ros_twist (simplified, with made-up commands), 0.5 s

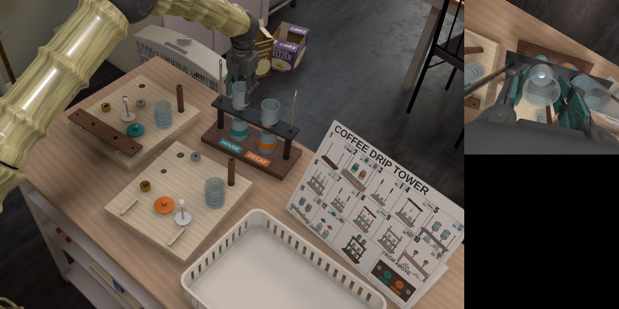R 894 -471 1079, 0 0 -100, -20 -98 0, 52. Base. Camera -210 -840 2089, 63 22 -75, 35 -94 2

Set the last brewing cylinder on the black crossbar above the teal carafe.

twist: {linear: {x: 0.000, y: 0.001, z: -0.023}, angular: {x: 0.00, y: 0.00, z: 0.00}}
gripper: {position: 0.043}
cmd_vel: {linear: {x: 0.000, y: 0.000}, angular: {z: 0.000}}
